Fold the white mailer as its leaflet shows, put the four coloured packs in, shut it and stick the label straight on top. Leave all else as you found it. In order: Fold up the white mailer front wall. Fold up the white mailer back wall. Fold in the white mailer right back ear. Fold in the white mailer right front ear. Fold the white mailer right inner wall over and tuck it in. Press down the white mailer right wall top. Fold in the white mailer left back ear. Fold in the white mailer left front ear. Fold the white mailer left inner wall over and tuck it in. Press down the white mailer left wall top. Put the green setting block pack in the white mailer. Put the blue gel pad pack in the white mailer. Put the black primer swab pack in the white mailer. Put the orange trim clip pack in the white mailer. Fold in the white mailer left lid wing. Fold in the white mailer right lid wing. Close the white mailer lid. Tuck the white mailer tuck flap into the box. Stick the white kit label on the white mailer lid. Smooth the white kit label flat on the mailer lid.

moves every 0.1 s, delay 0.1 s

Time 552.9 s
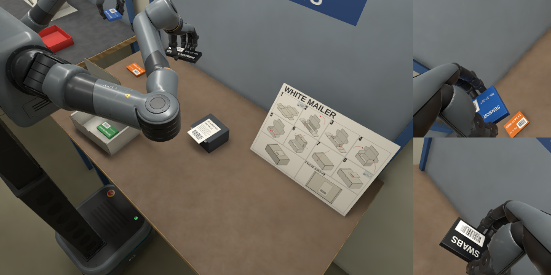C551 R470647474500600500544500590051t516510624i526576625m506577624r485577621e467614362 L393648543500600500416500445054t517489623i527419625m506419624r484419621e304656516

B464500500
B453500500
B445500500
R497498497 B439500500
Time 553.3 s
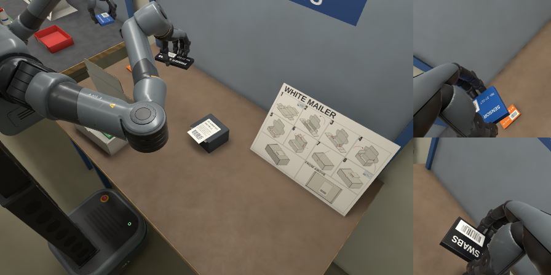C551 R461647464499600500544501590051t516510623i526576625m506577625r485578622e458614352 L384649533500600500416499445053t517489623i527419625m506419624r484419621e295656506

B436500500
B435500500
B436500500
B441500500
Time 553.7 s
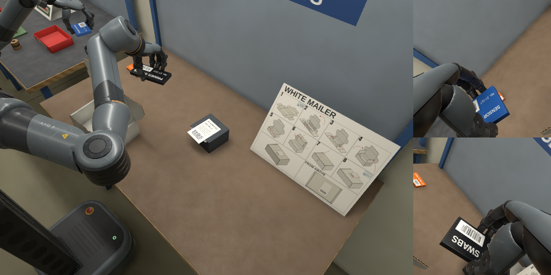C551 R443647444500600500544500590051t516510623i526576625m506577625r485578622e440614332 L366648512500600500416500445053t517489623i527419625m506419624r484419621e277656486

B449500500
B458500500
B469500500
B481500500
